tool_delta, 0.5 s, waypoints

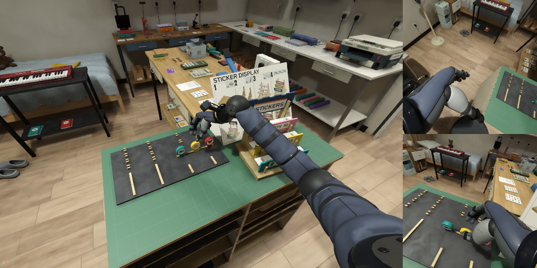R -23 469 527, -40 90 -18, -43 -1 90, 24, tips 15 27 124, 23 66 125, 6 66 125, -10 41 66, -21 39 60. L -423 211 109, 47 77 43, 88 -36 -31, 96, tips 15 12 123, 21 -106 124, 4 -106 125, -13 -107 122, -28 -104 102. Base. Head -20 41. Camera 572, 0 66 75, 100 0 0

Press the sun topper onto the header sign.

R495499510500500500499t500500500i500500500m500500500r500500500l500500500 L500500500 B500500500
